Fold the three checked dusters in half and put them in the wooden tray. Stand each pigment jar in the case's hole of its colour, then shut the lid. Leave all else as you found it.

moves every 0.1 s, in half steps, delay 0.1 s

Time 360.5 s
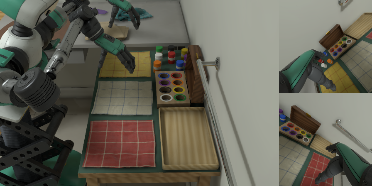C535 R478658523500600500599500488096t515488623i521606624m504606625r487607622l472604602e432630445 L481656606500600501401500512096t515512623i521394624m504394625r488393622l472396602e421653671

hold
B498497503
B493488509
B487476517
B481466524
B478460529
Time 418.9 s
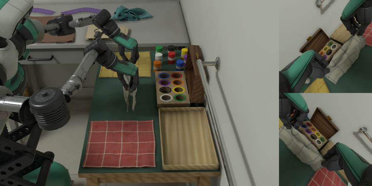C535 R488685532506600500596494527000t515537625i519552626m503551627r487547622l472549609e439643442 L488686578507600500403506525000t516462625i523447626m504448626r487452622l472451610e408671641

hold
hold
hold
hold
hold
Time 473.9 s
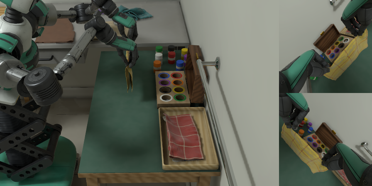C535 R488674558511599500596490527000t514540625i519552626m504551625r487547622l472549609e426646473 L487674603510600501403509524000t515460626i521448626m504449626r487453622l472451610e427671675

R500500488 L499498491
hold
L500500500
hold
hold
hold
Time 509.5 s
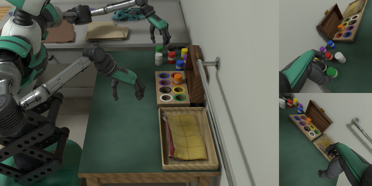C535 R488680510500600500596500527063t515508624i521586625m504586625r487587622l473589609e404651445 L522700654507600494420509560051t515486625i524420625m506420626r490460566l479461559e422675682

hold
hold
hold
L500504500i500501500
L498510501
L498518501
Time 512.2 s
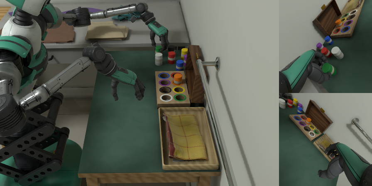C535 R488680510500600500596500527063t515508624i521586625m504586625r487587622l473589609e405651445 L522708655507600495421509560029t515477624i524432625m506433626r490460564l479461558e421678682

Li499505499r500500497
Li499506498r500500497l501499498
Lt501486497m500507497l500500498
Lr500500497l500500498
Ll500500498
L500494500r500499497l500499498
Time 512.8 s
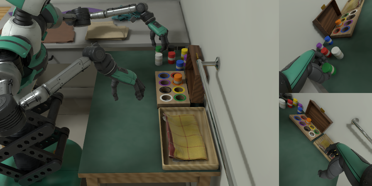C535 R488680510500600500596500527063t515508624i521586625m504586625r487587622l473589609e404651445 L522708655507600495421509560029t515477624i523432625m506433625r490460559l479460554e421678682

L500488500t501485497i500507499m500508498l500499498
L497478499l500499498
L497472499r499499499e501484506
L497464499t501484496i499507498r499499499l500499499
L499458498t501482496i498508498m500509497
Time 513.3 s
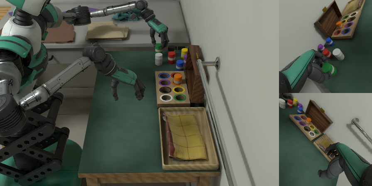C535 R488680510500600500596500527063t515508624i521586625m504586625r487587622l473589609e405651445 L522702655507600495420509560029t515477624i524433625m506433626r490458557l478459551e421675683

L497454488500498500500r500499499
L499450475500494500500t501482495
L498454457500488500500r500499499
L500462440500484500500
L499478431500482500500
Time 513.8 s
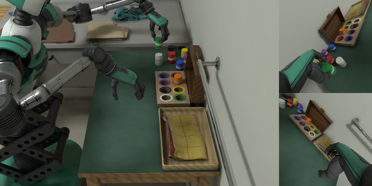C535 R487680510500600500596500527063t515508624i521586625m504586625r487587622l473589609e405651445 L522691646507600495416509554029t515476624i524432625m506433626r490457556l478458551e423673682

L499488431500484500500
L497496432500484500500
L498498429500484500500
L499498427500484500500
L500498424500484500500
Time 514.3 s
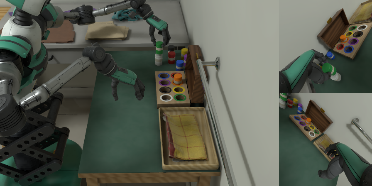C535 R487680510500600500596500527063t515508624i521586625m504586625r487587622l473589609e405651445 L522690628508600496409508540029t515476624i524432625m506433626r490457556l478458551e428674678

L500498424500486500500
L499498422500486500500
L500498421500484500500e533500462
L501498423500484500500
L501498423500486500500
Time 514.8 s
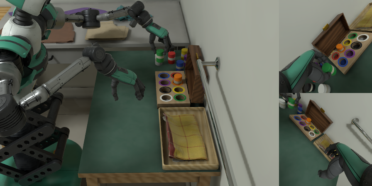C535 R488680510500600500596500527063t515508624i521586625m504586625r487587622l473589609e405651445 L523690608508600497404508527029t515476624i524432625m506433626r490457556l478458551e437675668

L502498425502488499500
L505498425501488497500
L505498425499488498500
L504502424500488500500
L508504422500488500500
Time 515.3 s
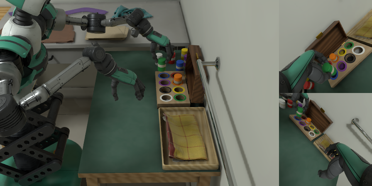C535 R488680510500600500596500527063t515508624i521586625m504586625r487587622l473589609e405651445 L524690588509600499402509516029t515476624i524432625m506433626r490457556l478458551e446675653

L509506421500490500500e528490433
L512508421500490500500e525488432
L514508425501490497500e520488431
L516512428499490498500e516490428
L520510435499490498500e513486430
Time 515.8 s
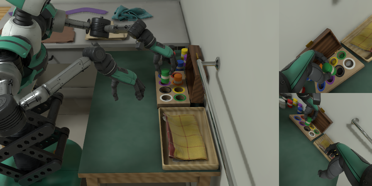C535 R488680510500600500596500527063t515508624i521586625m504586625r487587622l473589609e404650445 L528693568509600499401509507029t515476624i524432625m506433626r490457556l478458551e451673635

L522512443500492500500
L527510452500492500500
L532510460500494500500
L536510467499494498500e505474449
L539508475e506466455
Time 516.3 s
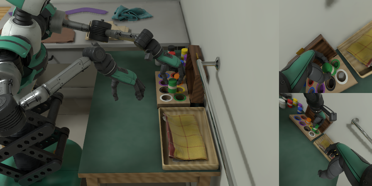C535 R488680510500600500596500527063t515508624i521586625m504586625r487587622l473589609e405651445 L536696555508600500400508500029t515476624i524432625m506433626r490457556l478458551e453668619

L532510484501496497500e502470464
L523510491e499480475
L513510495e500490488
L507506500e501492497
L503504501i499508498m499510496
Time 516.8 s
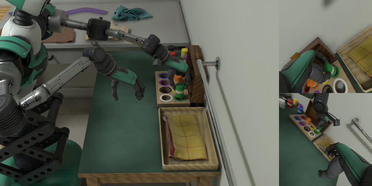C535 R487680510500600500596500527063t515508624i521586625m504586625r487587622l473589609e405651445 L542699553509600501400509498029t515476624i524432625m506433626r490457556l478458551e453663613

hold
hold
hold
L500502500
L500504500
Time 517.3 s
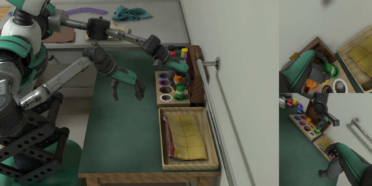C535 R488680510500600500596500527063t515508624i521586625m504586625r487587622l473589609e404651445 L542700553509600500400509498028t515476624i524432625m505433625r490457556l478458551e453663613

L500508500e502494503
L500510500e503492505
L499510503e502494503
L498512501e501496502
L500514500e501496502
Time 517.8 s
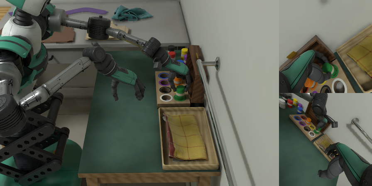C535 R488680510500600500596500527063t515508624i521586625m504586625r487587622l473589609e404650445 L542702553509600500400509498028t515476624i524432625m505433625r490457556l478458551e453661613

L500516500e501500502
L500514500e501498502
L500508500e501496502
L498504501e501494502
Le501494502
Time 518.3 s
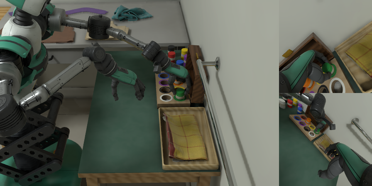C535 R487680510500600500596500527063t515508624i521586625m504586625r487587622l473589609e405651445 L542706553509600500400509498028t515476624i524432625m505433625r490457556l478458551e454661614

hold
hold
L500500500t501487497i499506498m500507497
Lt500496499i500502499m500502499
Lt500501500i500499500m500499500
Lt500501500i500498500m500499500
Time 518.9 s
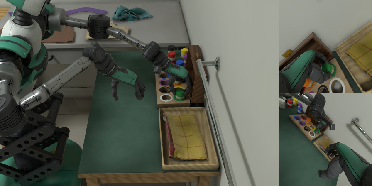C535 R488680510500600500596500527063t515508624i521586625m504586625r487587622l473589609e405651445 L542706553509600500400509498030t515477624i524432625m505433625r490457556l478458551e454660614

Lt500501500i500498500m500498500
Lt500501500i500498500m500498500
Lt500503500i500497500m500497500
Lt500504500i500496500m500495500r500500503l500501503
Lt500502500r500501504
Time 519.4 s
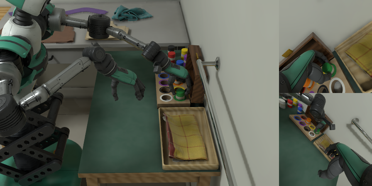C535 R488680510500600500596500527063t515508624i521586625m504586625r487587622l473589609e405651445 L542706553509600500400509498036t515480624i524429625m505429626r490457556l478458551e454660614

Lm501497500r500502507l501502506
Lt500501500i500497500m501497500
Lt500502500i500497500m501497500r500500504l500500503
Li500497500r500500502l500500502
Lr500500502l500500502
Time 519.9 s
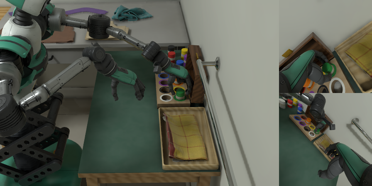C535 R488680510500600500596500527063t515508624i521586625m504586625r487587622l473589609e405651445 L542706553509600500400509498045t515483624i524423625m506423626r490459564l478460557e454660614

Ll501501502
Lr500500502
Lr500501501
L498494501
L498488501t500501500m500499500e502486503
L500478500
L500474500
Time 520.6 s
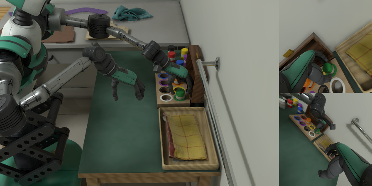C535 R488680510500600500596500527063t515508624i521586625m504586625r487587622l473589609e405651445 L542705553509600500400509498046t515484624i524423625m506423626r490460566l479461559e454658614

L498482501
hold
hold
hold
L497494499
L493488500i500499500
